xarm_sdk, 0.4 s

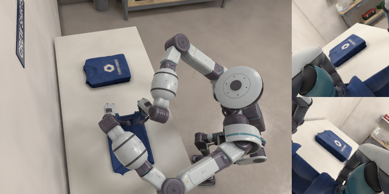R 658 43 253, 6 -16 -98, 49 -85 17, 0, tips 22 53 150, 28 73 154, 5 70 153. L 845 103 256, 7 -16 -98, -30 94 -18, 0, tips 23 -54 151, 26 -70 155, 6 -65 153. Base. Camera 644 806 1509, 0 -57 -82, -99 -9 6
right.set_servo_cartesian([658.3, 43.1, 253.5, 170.2, 1.9, 29.8])
right.set_gripper_position(0)
right.move_thumb(22.2, 52.6, 150.4)
right.move_index(27.8, 72.5, 154.3)
right.move_middle(4.8, 69.6, 153.4)
left.set_servo_cartesian([844.8, 103.0, 256.0, -169.9, 0.8, -162.4])
left.set_gripper_position(0)
left.move_thumb(22.8, -54.5, 151.5)
left.move_index(25.6, -69.7, 154.6)
left.move_middle(6.2, -65.2, 152.9)
base.move(0.0, 0.0, 0.0)

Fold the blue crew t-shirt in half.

right.set_servo_cartesian([659.2, 44.1, 253.4, 170.2, 1.9, 29.8])
right.move_thumb(25.9, 79.5, 137.4)
right.move_index(28.8, 49.0, 144.4)
right.move_middle(6.0, 59.7, 148.6)
left.set_servo_cartesian([845.7, 105.1, 256.0, -169.8, 0.8, -162.4])
left.move_thumb(26.0, -83.4, 136.9)
left.move_index(29.3, -45.2, 143.7)
left.move_middle(7.0, -57.3, 149.2)
base.move(0.0, 0.2, 0.0)
